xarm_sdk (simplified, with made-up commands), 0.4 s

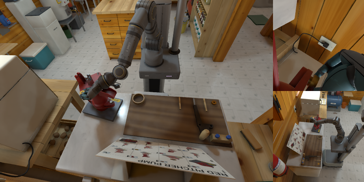R 505 -329 248, -19 -92 -34, 98 -20 0, 11, tips 12 21 105, 13 53 104, 6 37 54. Base. Camera 853 20 722, -62 -14 -78, -12 99 -9
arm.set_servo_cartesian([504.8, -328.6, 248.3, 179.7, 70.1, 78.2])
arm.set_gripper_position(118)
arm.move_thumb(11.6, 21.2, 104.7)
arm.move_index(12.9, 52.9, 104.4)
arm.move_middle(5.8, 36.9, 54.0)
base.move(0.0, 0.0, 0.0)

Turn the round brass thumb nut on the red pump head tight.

arm.set_servo_cartesian([504.8, -328.8, 249.0, 179.8, 70.3, 70.1])
arm.set_gripper_position(0)
arm.move_thumb(17.1, 56.7, 88.2)
arm.move_index(19.2, 24.0, 89.6)
arm.move_middle(5.8, 37.8, 52.8)
base.move(0.1, 0.1, 0.0)
